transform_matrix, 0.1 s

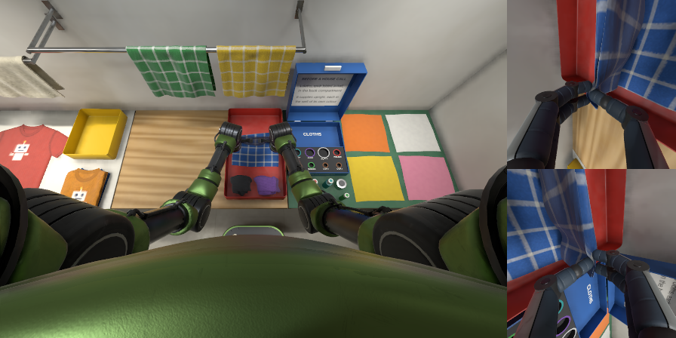R 615 -106 129, 71 -1 -70, 70 -1 71, 0, tips 0 -7 142, 12 10 145, -12 10 145. L 617 88 128, 72 0 -70, -70 0 -72, 0, tips 0 6 141, 12 -7 144, -12 -8 145. Base. Head 0 69. Camera 90 0 1015, 36 0 -93, 0 -100 0
right matrix: 0.012 0.701 0.713 0.615 1.000 -0.008 -0.009 -0.106 -0.001 0.713 -0.701 0.129; gripper: 0.000; thumb: 0.000 -0.007 0.142; index: 0.012 0.010 0.145; middle: -0.012 0.010 0.145
left matrix: -0.006 -0.697 0.717 0.617 -1.000 0.005 -0.003 0.088 -0.001 -0.717 -0.697 0.128; gripper: 0.000; thumb: 0.000 0.006 0.141; index: 0.012 -0.007 0.144; middle: -0.012 -0.008 0.145
base: 0.000 0.000 0.000
head: 0.001 1.199

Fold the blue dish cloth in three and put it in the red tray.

right matrix: 0.012 0.708 0.706 0.632 1.000 -0.008 -0.009 -0.107 -0.001 0.706 -0.708 0.110; thumb: 0.000 0.005 0.136; index: 0.012 0.000 0.140; middle: -0.012 0.000 0.140
left matrix: -0.006 -0.704 0.710 0.635 -1.000 0.005 -0.003 0.087 -0.001 -0.710 -0.704 0.110; thumb: 0.000 -0.003 0.137; index: 0.012 0.001 0.141; middle: -0.012 0.002 0.140
head: 0.002 1.197
